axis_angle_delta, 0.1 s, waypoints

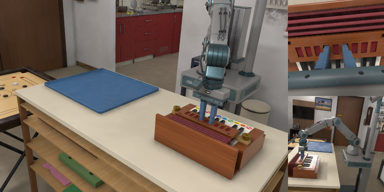R 626 288 122, 1 0 -100, -2 -100 0, 26. Base. Camera 1399 657 551, -70 -60 -39, -66 75 4

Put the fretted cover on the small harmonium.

position: 0.0 -0.1 -0.3; rotation: -0.48 0.68 -0.55 0.3; gripper: 0.0
base: 0.0 0.0 0.0
